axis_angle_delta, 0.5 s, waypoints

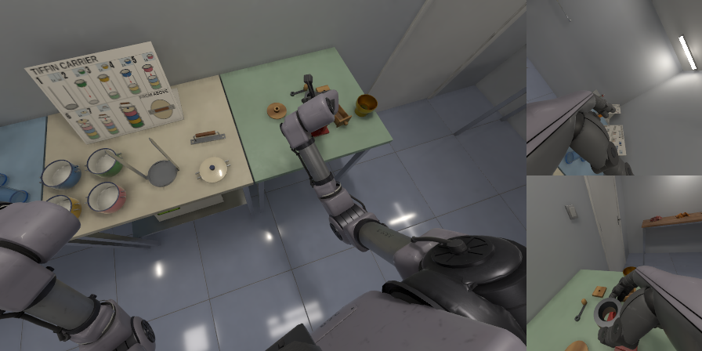R 535 -439 224, 69 -9 -72, -22 -97 -9, 50, tips 16 15 125, 23 74 126, 5 85 125, -11 40 66, -27 38 60. L 586 379 483, 97 21 9, 20 -98 9, 96, tips 15 12 123, 26 -105 124, 5 -106 125, -16 -106 122, -40 -102 103. Base. Camera 207 -30 784, 31 -19 -93, -54 -84 0

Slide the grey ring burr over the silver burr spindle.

right position: 0.3 -5.6 -0.4; rotation: -0.01 0.00 -1.00 21.9; gripper: 3.5; thumb: 0.1 0.8 0.0; index: -0.1 -0.8 -0.1; middle: 0.0 0.0 0.0; ring: 0.0 -0.1 0.1; little: 0.0 0.0 0.0
left position: 0.0 0.0 0.0
base: 0.0 0.0 0.0
